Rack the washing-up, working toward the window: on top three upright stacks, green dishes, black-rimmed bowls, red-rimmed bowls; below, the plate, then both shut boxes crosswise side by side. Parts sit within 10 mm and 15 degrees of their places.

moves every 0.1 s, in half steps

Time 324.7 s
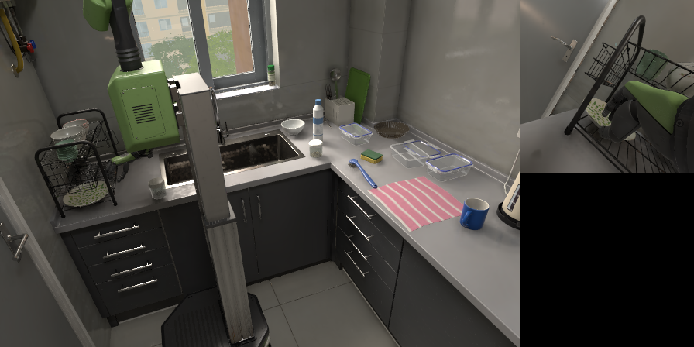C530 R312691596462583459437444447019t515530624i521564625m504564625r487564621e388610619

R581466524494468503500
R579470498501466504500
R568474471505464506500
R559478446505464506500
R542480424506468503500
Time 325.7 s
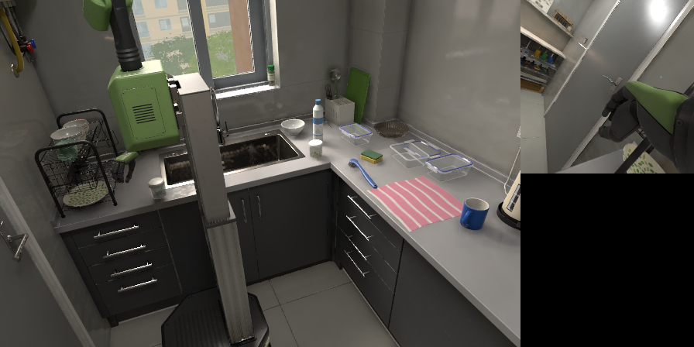C530 R334678567482585451471447420019t515530624i521564625m504564625r487564621e382591627

R466466406506506497500
R459460410506510497500
R454454417504516499500
R447448427503522500500
R439444439501526499500
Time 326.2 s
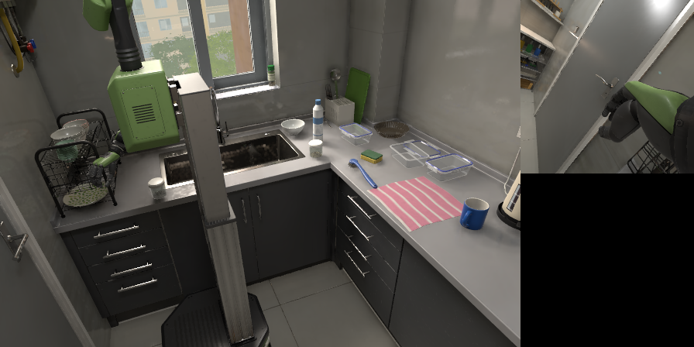C530 R322667544478588457460452422019t515530624i521564625m504564625r487564621e378592627

R432440451499530499500
R427442464497534497500
R428444477497536497500
R433448485497536500500
R438450494497538500500
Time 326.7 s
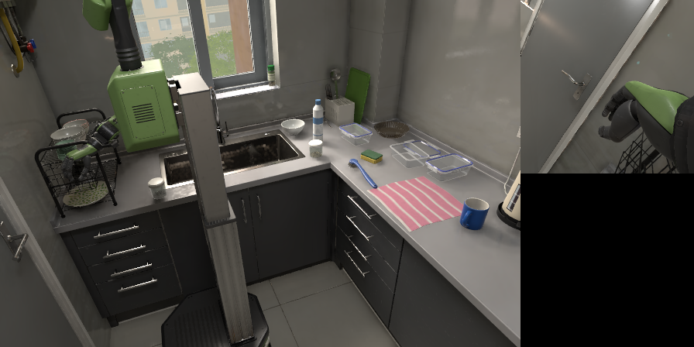C530 R305653536470588463440453436019t515530624i521564625m504564625r487564621e373597625

R443452503497538500500
R447452510497536503500
R451454515497536503500
R457456518497538503500
R459456521498538504500
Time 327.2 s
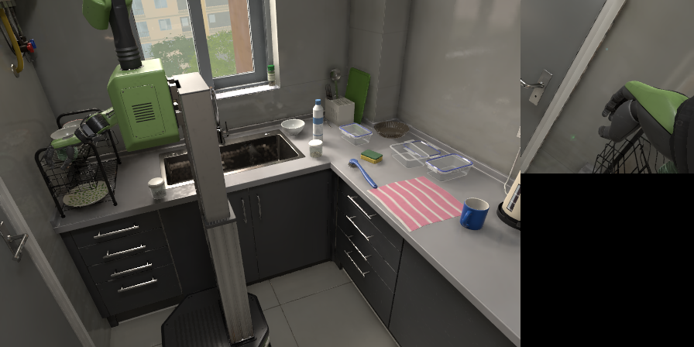C530 R290639539458587474421451464019t515530624i521564625m504564625r487564621e371602622

R461454525498536504500
R465454529498536504500
R466456534498536504500
R467456535500536506500
R470456538501536504500
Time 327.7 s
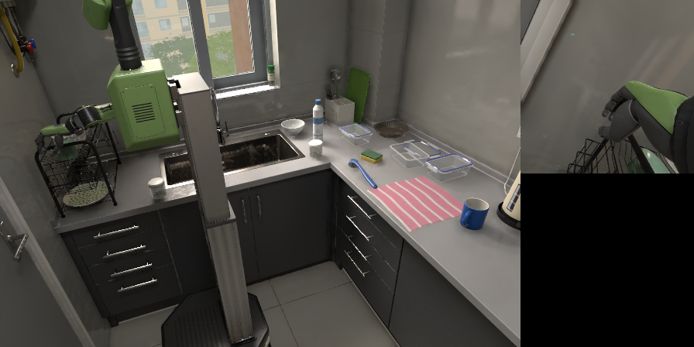C530 R280627548448585489415448493019t515530624i521564625m504564625r487564621e366609617

R471458542501536504500
R471458548501538504500
R470460554501538501500
R470462557501536501500
R469464564501536501500
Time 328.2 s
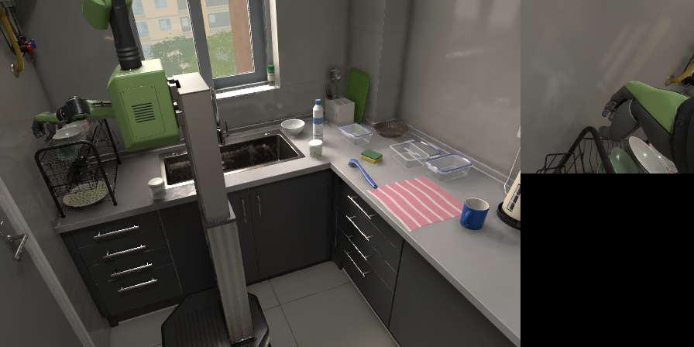C530 R272617562446584507418446521019t515530624i521564625m504564625r487564621e358613612

R468468572503538500500
R468474578504538499500
R466482585503536500500
R466486588503534500500
R467488589501532501500
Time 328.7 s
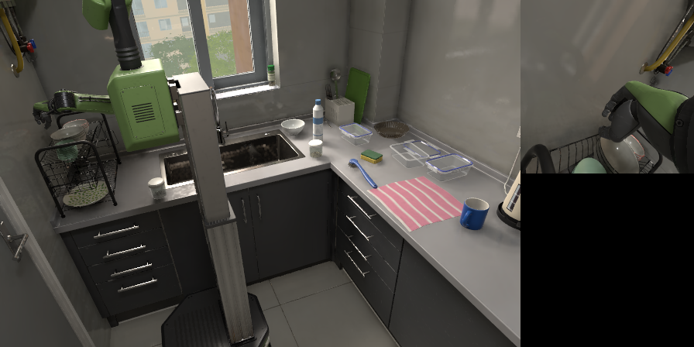C530 R263611583453584525429447546019t515530624i521564625m504564625r487564621e351608612

R474492575501526501500
R482494554501518501500
R491496532501510501500
hold
hold
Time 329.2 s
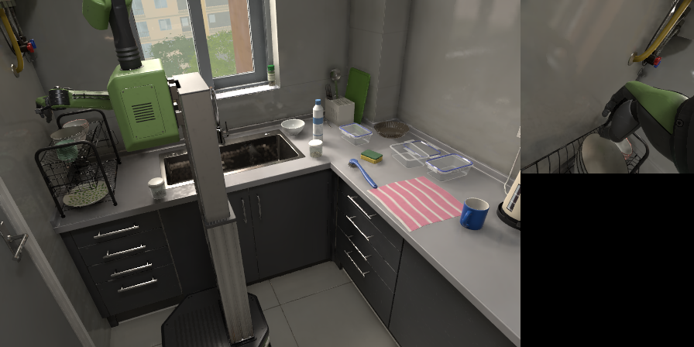C530 R259610596456584532437446555019t515530624i521564625m504564625r487564621e350604614

hold
hold
hold
hold
B496500496
B489500489
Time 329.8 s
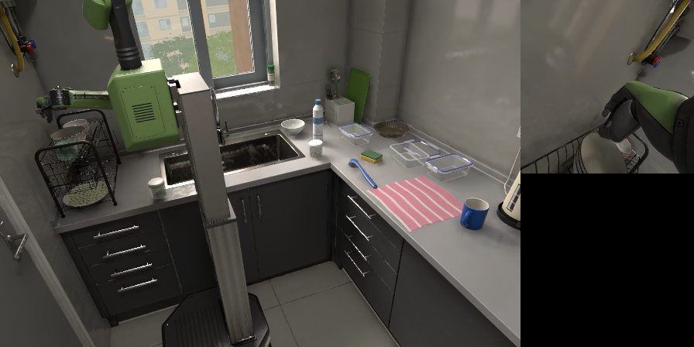C530 R260610597457584533437446556019t515530624i521564625m504564625r487564621e351604614

B480500480
B472501473
R508496503 B465501465
B458502459
R503498500 B451502453
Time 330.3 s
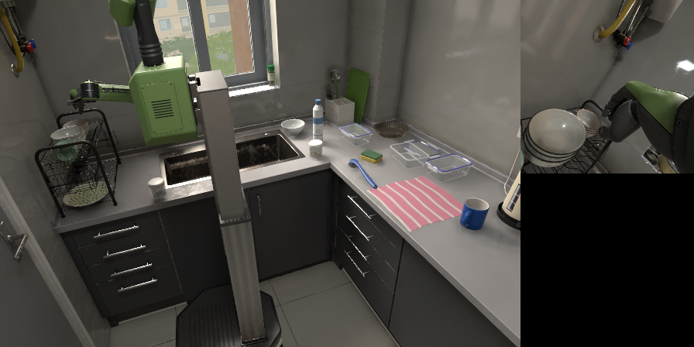C530 R289610621461584538444446563019t515530624i521564625m504564625r487564621e378604625

R503498500500502500500 B445503447
R507498501 B441503443
B436504438
B433504436
R502496497502500501500 B430504433
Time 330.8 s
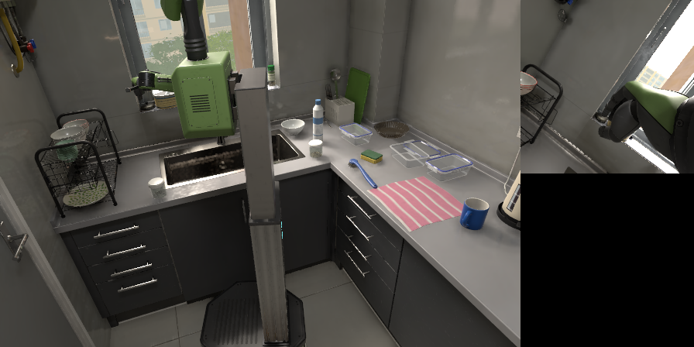C530 R351610653471584546461446574019t515530624i521564625m504564625r487564621e436604636

B429505432
R502498496 B428505430
B428505431
B430505434
B433504435
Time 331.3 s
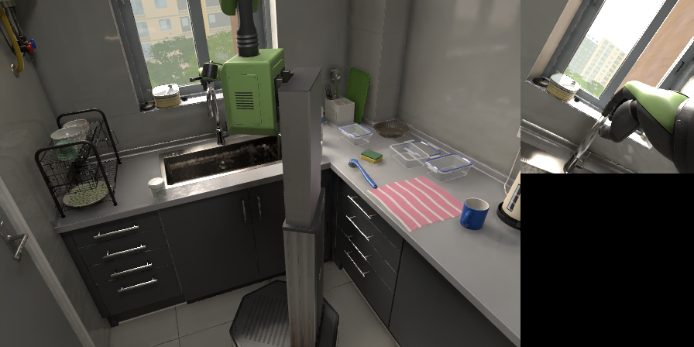C530 R429610671484584552481446582019t515530624i521564625m504564625r487564621e506604633

B435504439
B439504442
B444503446
B450503453
R494500500 B456503458
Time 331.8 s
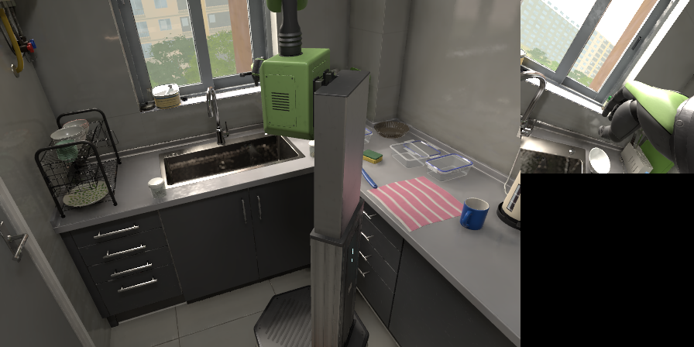C530 R491610671495584554499446584019t515530624i521564625m504564625r487564621e561603617

B463502464
B470502473
B478501481
R494502502 B486501489
R492502503500500500500 B494501495
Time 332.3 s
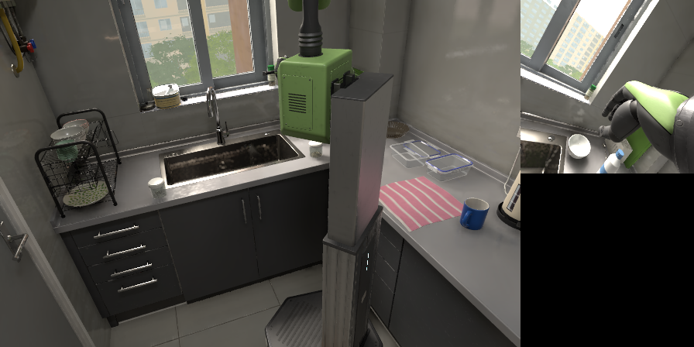C530 R516610666499584555505446584019t515530624i521564625m504564625r487564621e585604606

B503501490
B511501477
B519500458
B525499441
R502500502 B530499430
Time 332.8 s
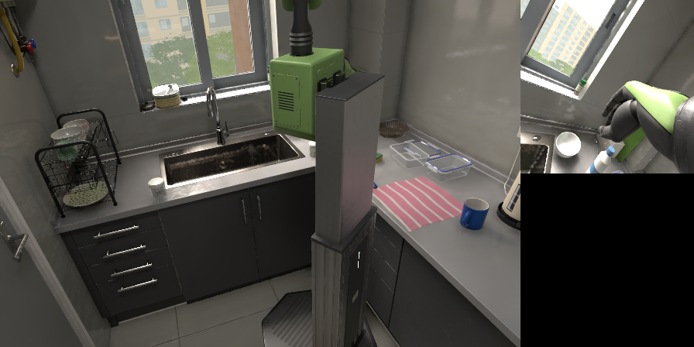C530 R528610674505584554515446583019t515530624i521564625m504564625r487564621e589604606

R502502502 B534498424
B536498421
B535497422
B532498428
B527498438
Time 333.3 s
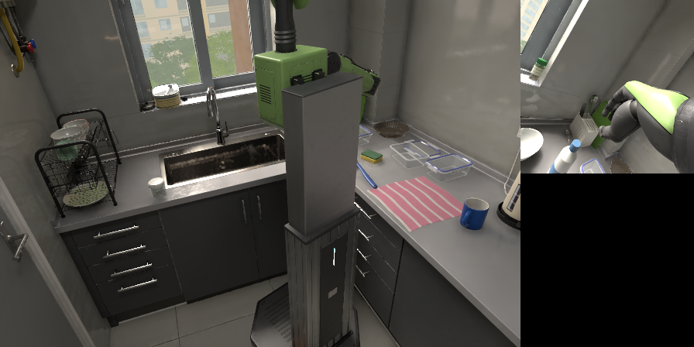C530 R561610684518584551535446576019t515530624i521564625m504564625r487564621e604603601

B521498451
B514499467
R498496496
R496496498
hold
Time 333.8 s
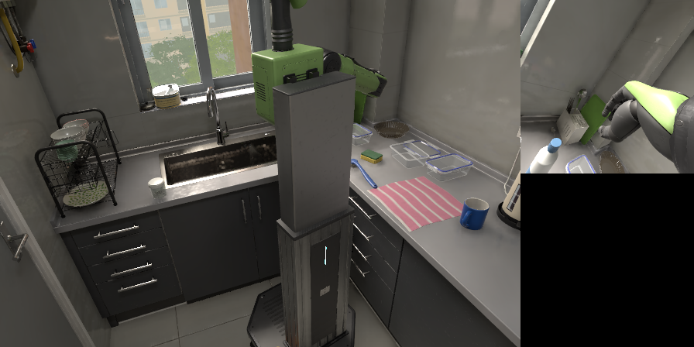C530 R572610684522584550541446573019t515530624i521564625m504564625r487564621e609604598

hold
hold
hold
hold
hold
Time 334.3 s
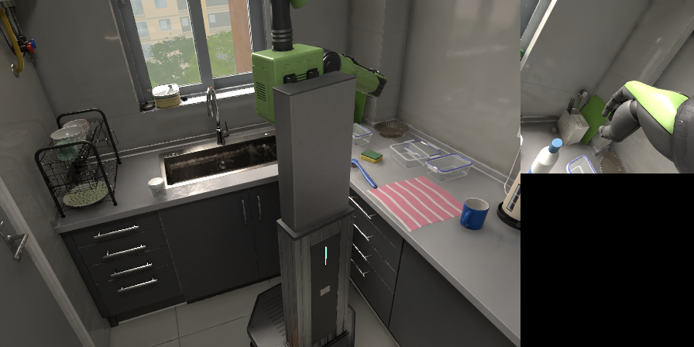C530 R571610684522584550541446573019t515530624i521564625m504564625r487564621e608604599

hold
R500504500
R500518500e500518500
R500534500e498538501
R498548501e498548501
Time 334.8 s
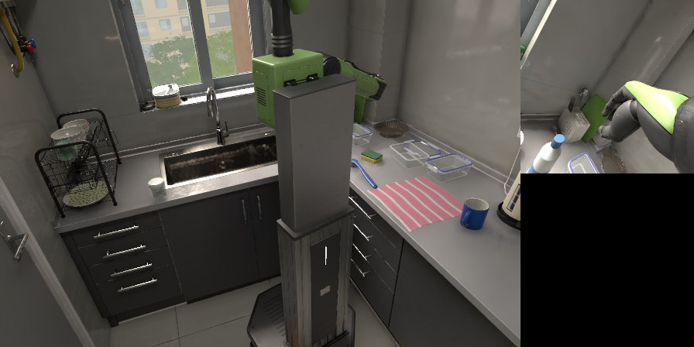C530 R572615684522584550541446573019t515530624i521564625m504564625r487564621e609608599

R498550501e499548498
R497546499e500546500
R499534498e498540501
R499516498
hold
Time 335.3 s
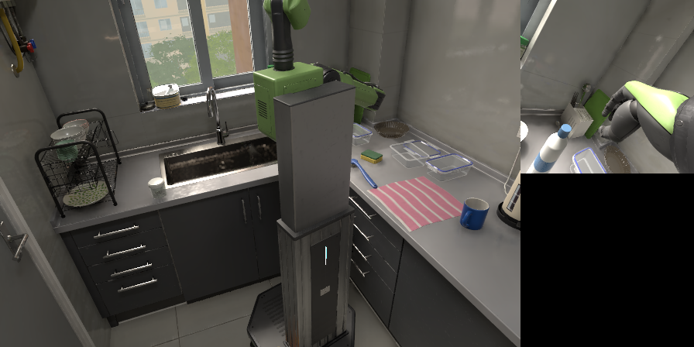C530 R572624684522584550541446573019t515530624i521564625m504564625r487564621e608618599

hold
hold
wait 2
Rt500495501i500508501m500503500r500501501
R498500501t500476502i500528499m500518501r500509502
Rt500454496i500549491m500541496r499530500
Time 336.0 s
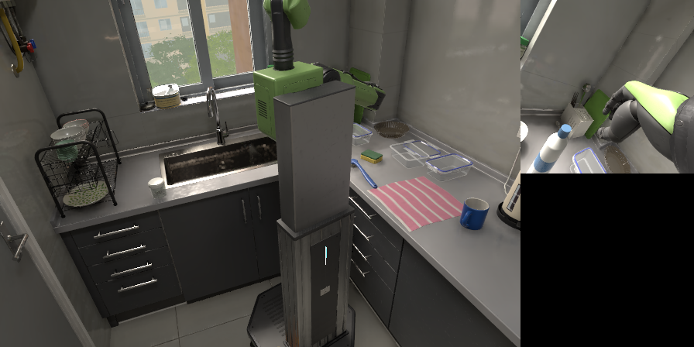C530 R572624684522584550541446573036t515522626i521575626m504570626r487567622e608618599

Rt498447486i500552483m500553488r500548492
Rt498460482m500543484r500551484
Rt499479486i500518489
Rt502492492m500511492r501515491
Rt502497496r500507495
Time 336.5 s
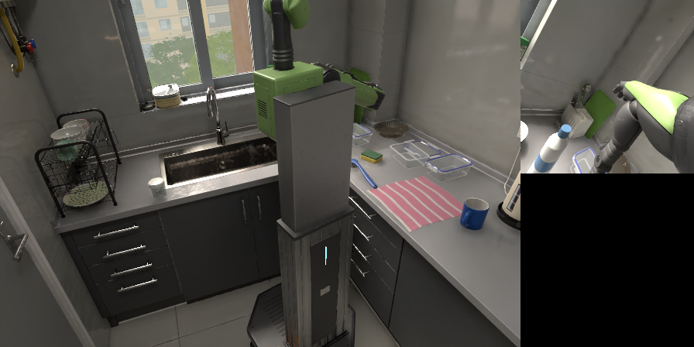C530 R571624684522584550541446573096t514465608i521629608m504628610r487627608e608618599

R500502500t501499499i500499500m500502499r500503498
R507510500501504502500
R515520503501508506500
R530536504502512512500
R543552507505518518500
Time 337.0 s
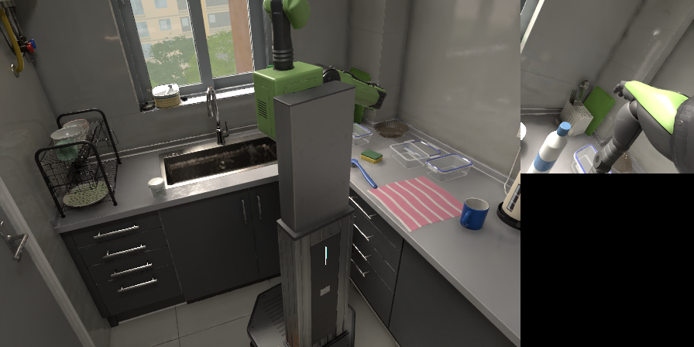C530 R574627684521584549545447571096t515464607i521628608m504630609r487630606e610617597

R556566509507522521500
R562572511509524525500i500501500
R565576509510524526500
R567578508510522526500
R570578506510520526500
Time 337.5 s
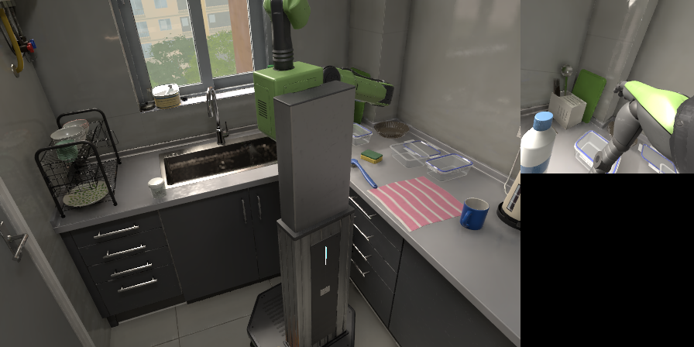C530 R591648687512584553571455554096t515464607i521629608m504630609r487630606e616613592

R571578503511518528500
R571576503512516530500
R571576503511514531500
R571576503512512532500
R570576501510510533500
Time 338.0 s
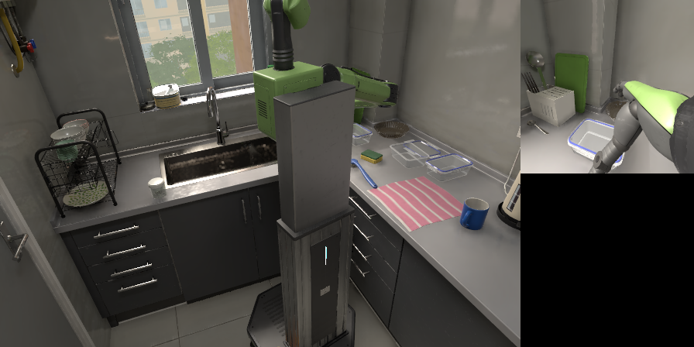C530 R610668689497579561588473539096t515464607i521629608m504630609r487630606e619612587

R568576502508506534500
R565578502507504533500
R556574505507502528500
R543568507507498524500
R527554510504498516500
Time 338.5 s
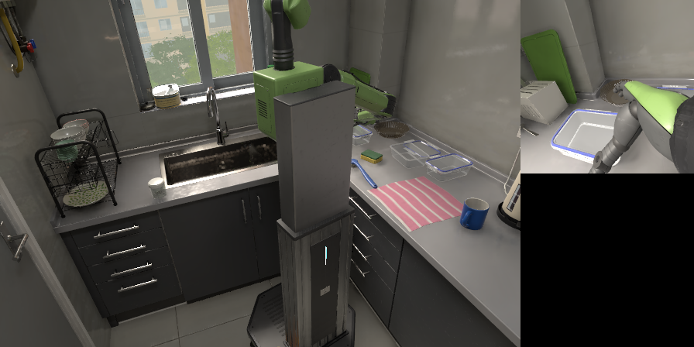C530 R625689690477571566593497535096t515464607i521629608m504630609r487630606e615623583

R510538510502498508500
R501520509
hold
hold
hold
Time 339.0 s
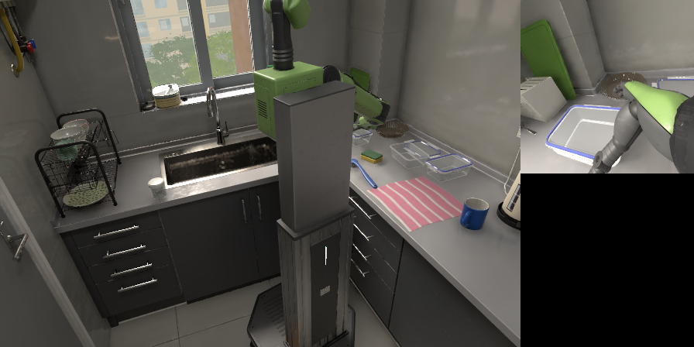C530 R627694691474570567593500536096t515464607i521629608m504630609r487630606e611629585

hold
hold
R501500502
hold
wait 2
R498512504
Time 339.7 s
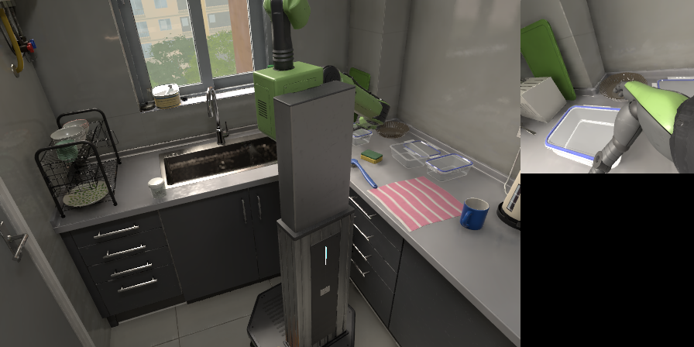C530 R627694692474570567593500536096t515464607i521629608m504630609r487630606e610629585

R494526510
R491536517498500501500
R490538519497502499500
R493530516
R494518510
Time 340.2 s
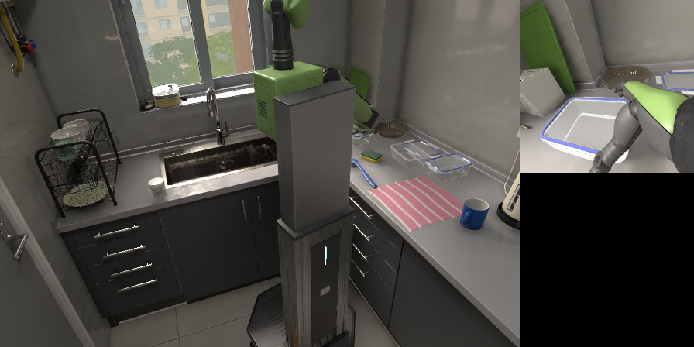C530 R625702695475571566593500536096t515464607i521629608m504630609r487630606e600636591

R498508504500500500500
hold
hold
hold
Rt500507506i500491507m500491507r500491507
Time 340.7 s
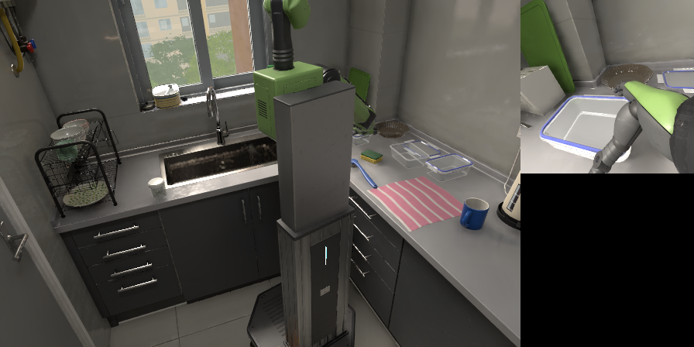C530 R625704696474571566593501536096t515465607i521629608m504629609r487630606e598636592

Rt500512510i500487510m500488510r500487510
Rt500511509i500487510m500488510r500487509
Rt500499500i500497502m500488508r500487508
Rt499494494i500502498m500487507r500502498
Rt499501499i499493503m500498499r500499500
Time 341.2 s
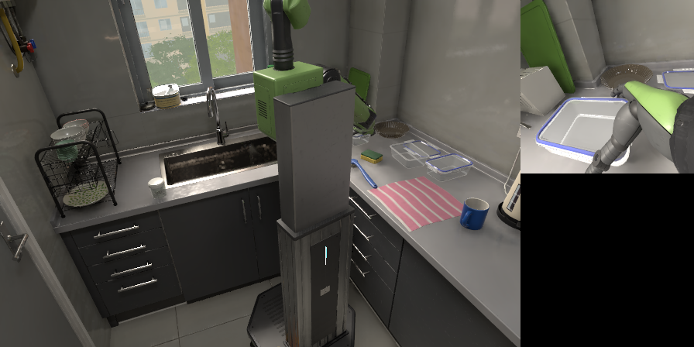C530 R625703696475571566593500536096t516467611i521621615m504611623r487617615e599636592

Rt499518508i499483507m500496499r500497501
Rt500532514i499475509m500492500r500496502
Rt500534511i499475507m500490501r500496502
Rt500534510i499471508m500488503r500497501
Rt500537508i499470508m501488503r500497501
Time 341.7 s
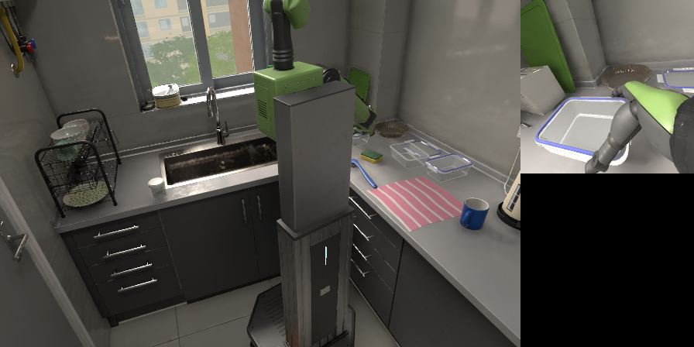C530 R624703695474571566593501536096t517476617i521615619m503609622r488611618e599636592

Rm501488503
Rt499536508
hold
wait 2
R497498499
R497490499499500498500
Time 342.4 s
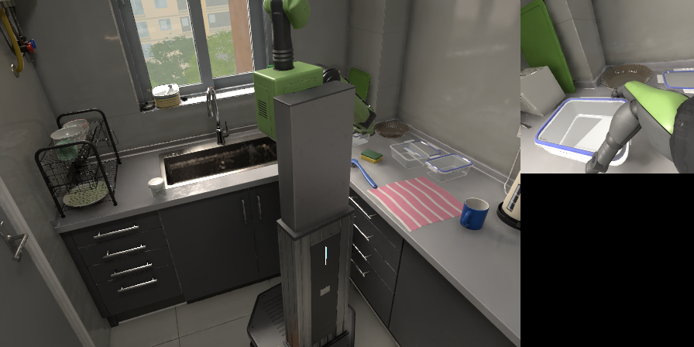C530 R625703696474571566593500536096t517476617i521615619m504608623r487611618e599636592

R499482498t499535508r500498501
R499478498502500499500
R499470498
R499460498503500498500
R500458500503498498500
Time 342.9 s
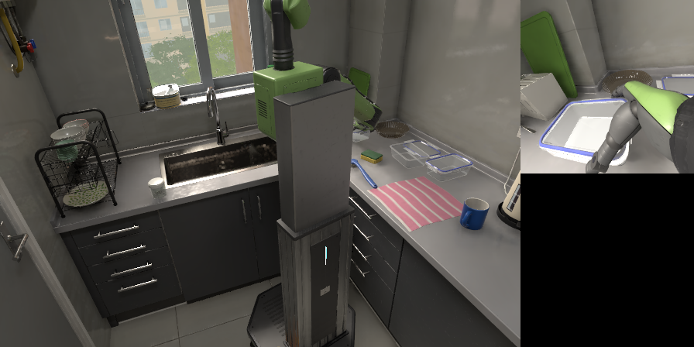C530 R625696696476570567593499535096t516476617i521614620m504608623r487610618e605633589

R499464498504498500500t500534508m500488502
R497476499503500501500
hold
hold
R500498500
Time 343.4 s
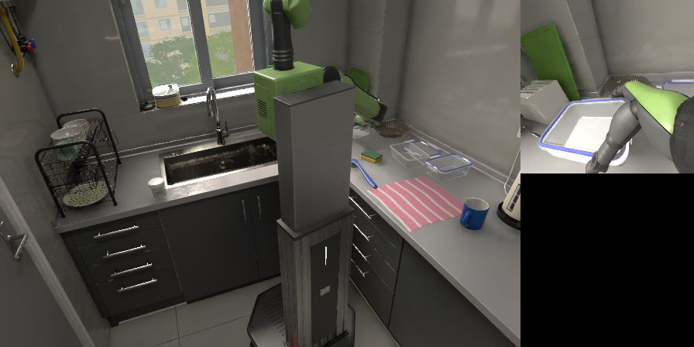C530 R624691696476569568593498536096t516476617i521614620m504608623r487610619e608629587

Rt500533508r500498501
R499498498500498500500
R498498497503494501500
R493496492505488504500
R490496487506480506500t500532508r500497501
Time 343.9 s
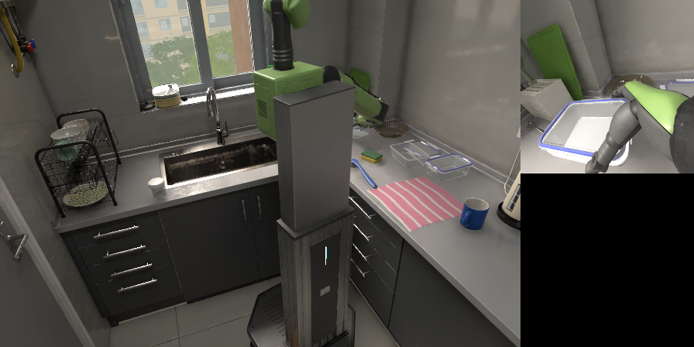C530 R623691695470568567591499542096t516476617i521614620m503608623r487609619e610628586

R487496482507472508500
R486496480506468510500
R484496477506466510500
R483492478506466510500
R482490476506466510500
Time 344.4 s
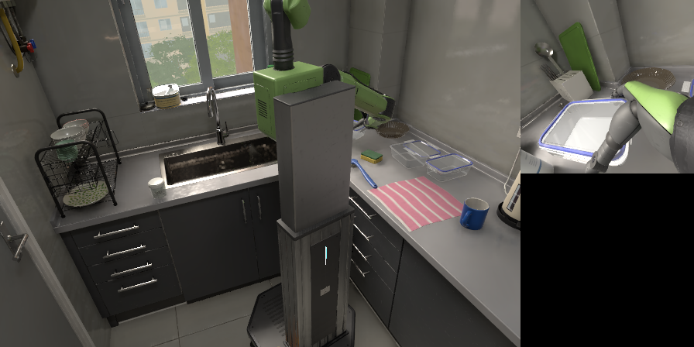C530 R618689689445560558574503567096t517476617i521614620m503608623r487609619e615624583

R481488474507466508500t499531508r501498501
R480486472508466507500
R474484471508464507500
R470482469508464507500
R465478467507466505500
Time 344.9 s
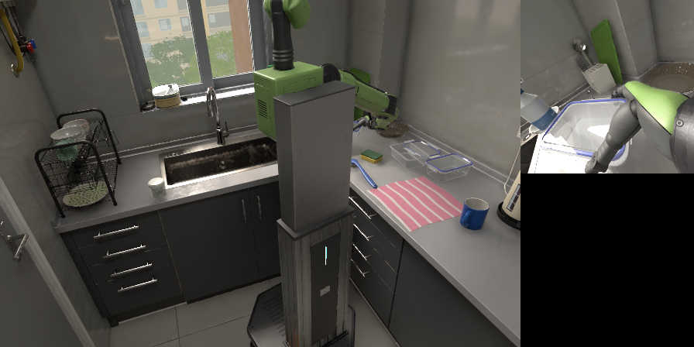C530 R611685680426553540548502587096t517475617i521614620m503607623r488609619e617622582

R457476469506466503500
R445474469505464501500t498530508r500497502
R433472472503464501500
R418474473500466496500
R405476476498468492500m501489502r500494502
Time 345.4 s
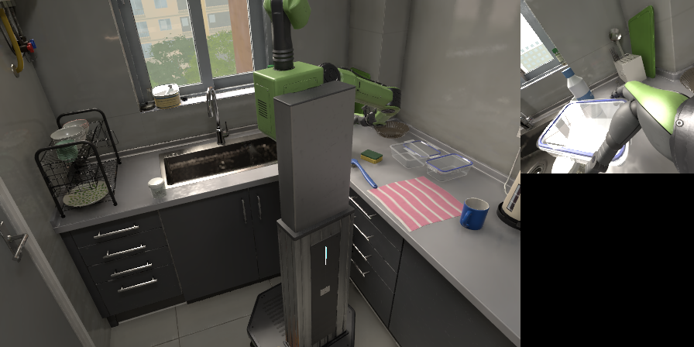C530 R593679672417554516518499598096t517475617i521613620m503607623r487609620e620615581

R399480477497472490500
R398482475498476488500
R399488473498480488500
R400492467499482489500
R401494464501486490500
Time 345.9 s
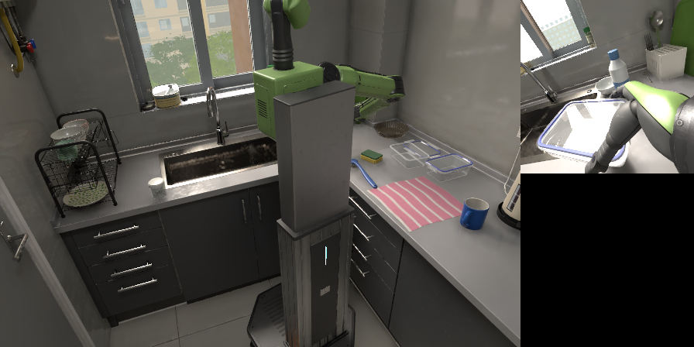C530 R566676664422563499498500600096t517475617i521613620m504607624r487608620e623605584

R404492461502490492500
R406492452502492492500
R410488448503494494500t498530508r501496502
R418486445503496494500
R432486449501498495500
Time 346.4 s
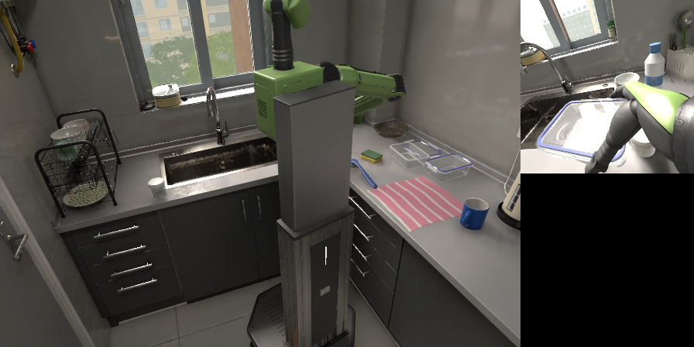C530 R542674651427568496493498600096t517475617i521613620m504607624r487609621e623604584

R452486461501500497500t497529508r501493502
R469490474502500499500
R486494487
R496498498500500500500
hold
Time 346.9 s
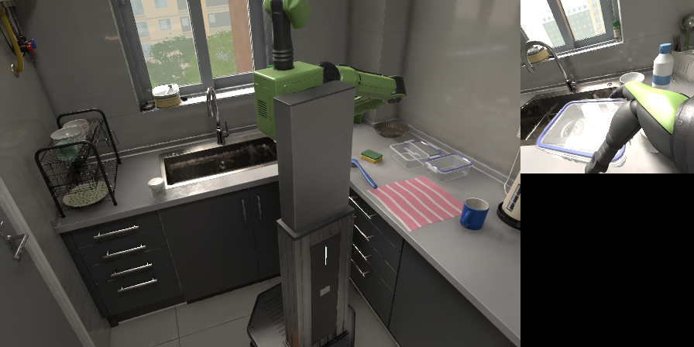C530 R537672646428569497493497600096t516474617i521613620m504606624r487607621e624605583

hold
B500500501
B500500506
B500500516
B500500528
R497498499 B500500538
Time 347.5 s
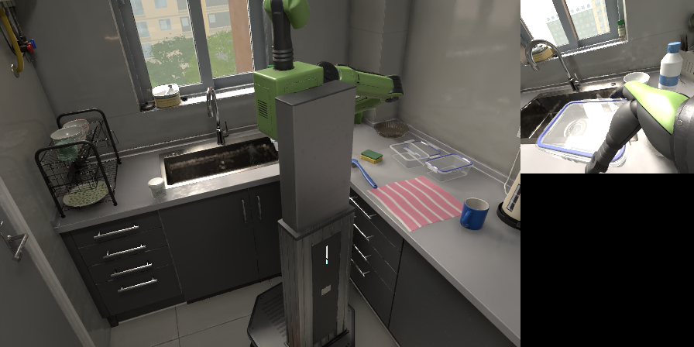C530 R532672647428569494489497599096t516474617i521612620m504606624r487607621e621605587

Rt498529508r502495502 B500500548
R497498499 B500500556
B500500564
B500500569
B501500575
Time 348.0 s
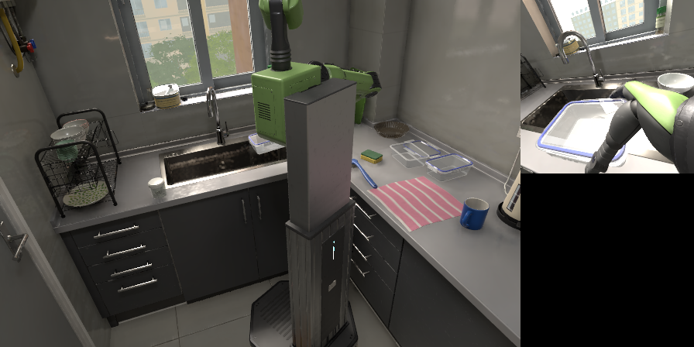C530 R503672645431569479468497595096t516474617i521612620m504606624r488608621e603605607

B501500577
B501500580
B501500581
B501500580
B501500577
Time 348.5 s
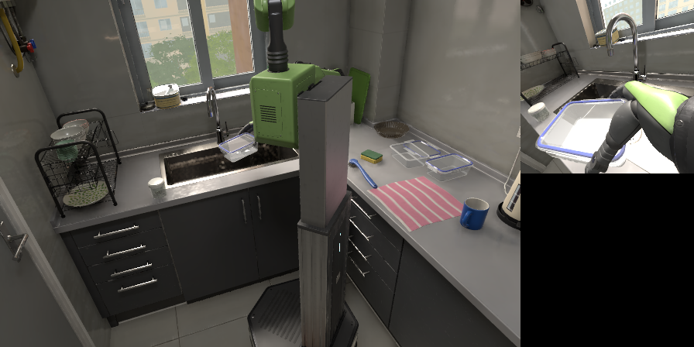C530 R465672634440569459442497581096t516474617i521612620m504606624r488608621e572605627

B501500573
B501500567
B500500561
B500500553
B501500543
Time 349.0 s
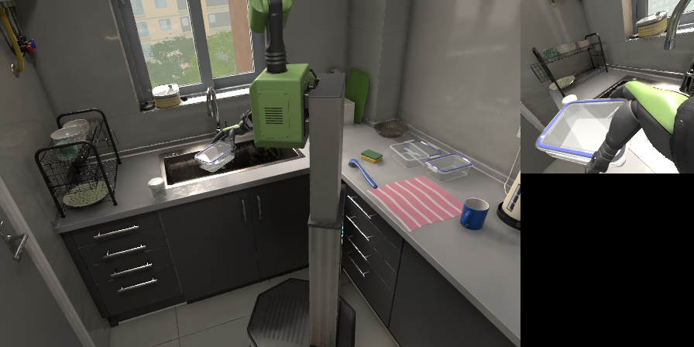C530 R438672617452569446424497565096t516474617i521612620m504606624r488608621e543605636

B501500533
B501499523
B501499513
R502500501 B504499507
Rt499529508i499472506m500489502r501493502 B512500514
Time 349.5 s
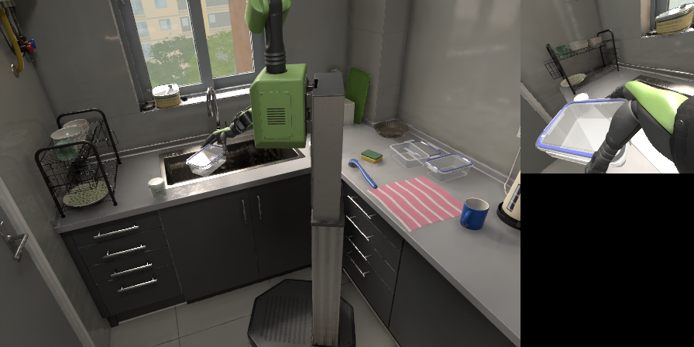C530 R430672611456569443419497559096t516474617i521612620m504606624r488608621e533605637

B525500530
B538501549
R487502499r501495502 B549503564
B557504575
B562505578
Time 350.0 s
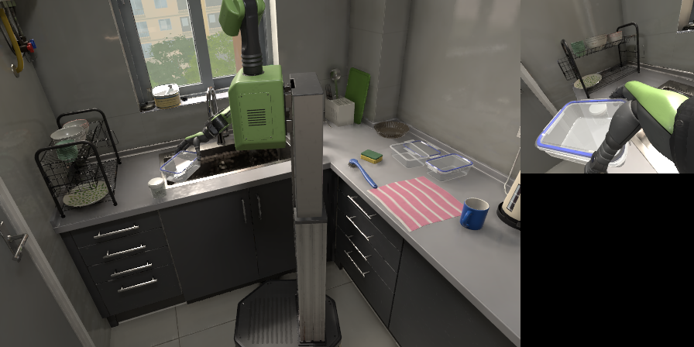C530 R394672598466569436411497545096t517474617i521612620m504606624r487608621e493605640

B564505579
B562506577
B557505571
B550505559
B539504545
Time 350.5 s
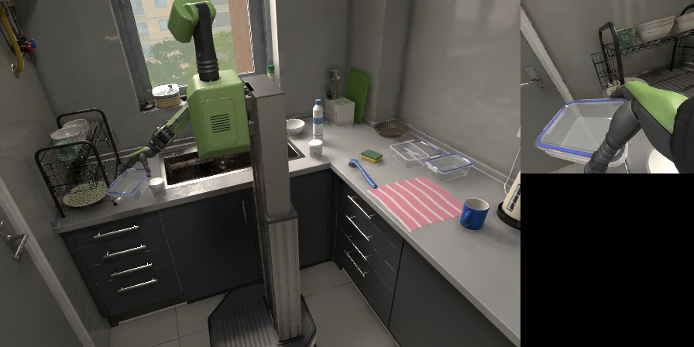C530 R345673563484570430402498520096t517474617i521612620m504606624r487608621e430605630

B527503530
B513502512
R507498505
R507498505
Rt497529508r501493502
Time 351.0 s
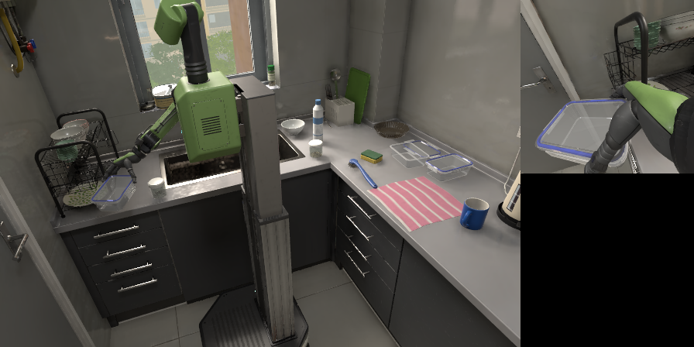C530 R336672555487569429401497515096t517474617i521612620m504606624r487608621e416605626

hold
hold
hold
Rt496529508m501489502r501495501
hold
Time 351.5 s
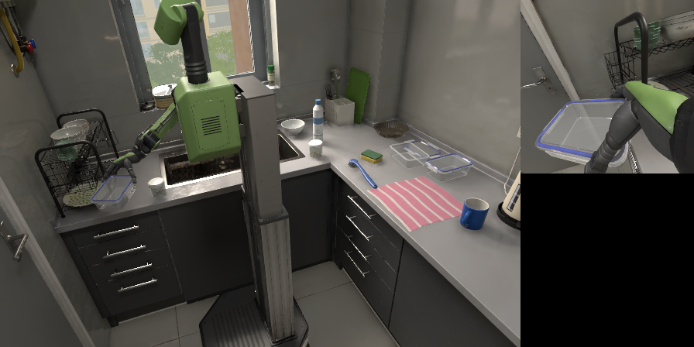C530 R336672555487569429401497515096t517474617i521612620m504606624r487607621e416605626

hold
R500500500 B500500500
R500502506500496500500i499471506m500488501r501497501
R501506516499490501500
R503512530497482500500
